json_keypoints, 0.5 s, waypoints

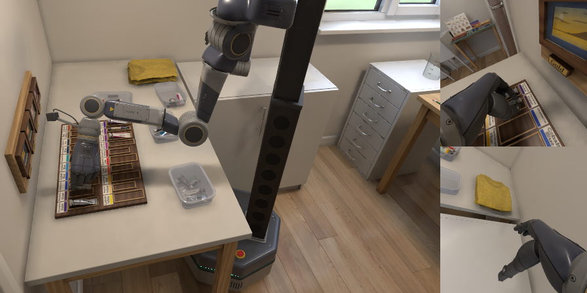R 252 -460 153, 0 0 -100, 100 0 0, 96, tips 15 -12 123, 21 106 124, 4 106 125, -13 107 122, -28 104 102. L 447 525 55, 29 15 -95, 50 -87 1, 2, tips 15 -34 124, 16 -57 126, 6 -45 63, -10 -43 56, -22 -41 51. Base. Camera -73 1126 804, 13 -77 -63, -97 -23 9
{"right": {"points": [252.0, -460.4, 272.9, 193.9, -460.4, 153.0, 309.9, -460.3, 152.9], "thumb": [15.0, -12.1, 123.1], "index": [21.1, 105.7, 124.2], "middle": [4.0, 106.3, 125.3], "ring": [-12.5, 106.7, 121.6], "little": [-28.1, 104.4, 102.2]}, "left": {"points": [413.0, 506.7, 168.2, 452.9, 515.6, 54.9, 442.1, 534.6, 54.7], "thumb": [15.0, -34.3, 124.1], "index": [15.8, -57.4, 125.6], "middle": [6.5, -44.9, 62.8], "ring": [-10.5, -42.5, 56.1], "little": [-21.9, -41.5, 50.6]}, "base": [0.0, 0.0, 0.000]}

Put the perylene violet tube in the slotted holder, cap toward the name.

{"right": {"points": [251.9, -460.5, 272.9, 193.8, -460.4, 153.0, 309.8, -460.3, 152.9], "thumb": [14.9, -12.0, 123.1]}, "left": {"points": [410.6, 506.6, 147.7, 450.6, 515.8, 34.4, 440.0, 532.8, 33.9], "thumb": [16.1, -43.6, 121.3], "index": [17.9, -48.6, 122.2], "middle": [6.5, -44.9, 62.6], "ring": [-10.7, -42.8, 55.8], "little": [-21.5, -41.5, 50.6]}, "base": [-0.2, 0.1, 0.000]}
